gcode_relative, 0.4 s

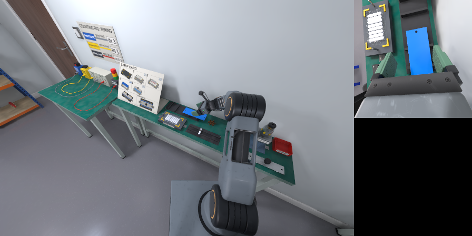R 634 34 76, 35 67 -65, 88 -47 0, 84. Base. Camera 19 167 667, 67 1 -74, 1 -100 0

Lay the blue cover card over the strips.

G91 G1 X4.6 Y-12.5 Z-3.1 A0.3 B0.0 C-0.2 S84.3
